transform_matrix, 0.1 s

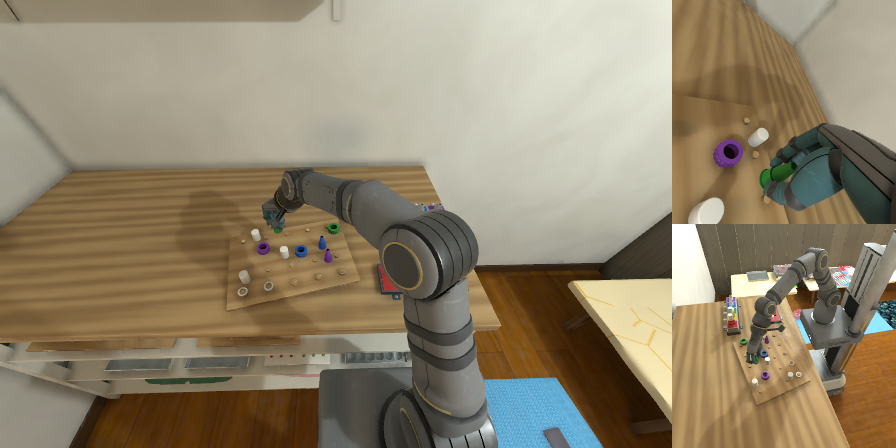R 507 309 81, 1 0 -100, 67 75 1, 13, tips 13 26 104, 21 52 106, 6 51 105. Base. Camera 20 157 583, 70 -2 -72, -3 -100 0
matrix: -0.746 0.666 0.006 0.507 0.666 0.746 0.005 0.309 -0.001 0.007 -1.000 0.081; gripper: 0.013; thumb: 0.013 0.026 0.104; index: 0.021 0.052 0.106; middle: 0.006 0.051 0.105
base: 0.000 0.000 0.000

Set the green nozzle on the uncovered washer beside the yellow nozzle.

matrix: -0.697 0.717 -0.002 0.524 0.717 0.697 0.004 0.232 0.004 0.001 -1.000 0.096; gripper: 0.000; thumb: 0.014 0.039 0.100; index: 0.019 0.044 0.103; middle: 0.005 0.045 0.102
